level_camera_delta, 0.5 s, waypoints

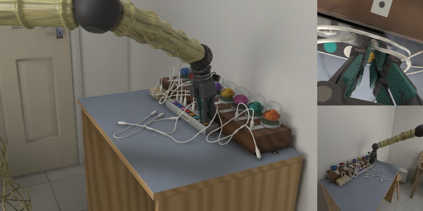R 185 525 1291, 18 98 8, 43 0 -90, 11. Base. Camera 591, 1 35 94, 100 -1 0

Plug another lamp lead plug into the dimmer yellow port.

R501518500500499501489 B500500500
